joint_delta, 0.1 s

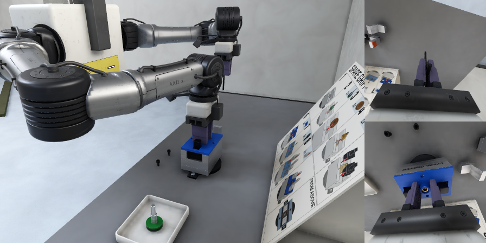R joints 84 33 -88 105 85 -90 73, 502 -116 85, 0 0 -100, 3 100 0, 23. L joints 87 46 -75 114 93 -103 68, 470 200 186, 0 0 -100, 0 100 0, 5. Torso joints 285. Base. Camera 701 -684 390, -38 83 -40, 91 41 -2

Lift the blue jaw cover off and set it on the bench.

R510500507501511491501477 L500500500499500500500495
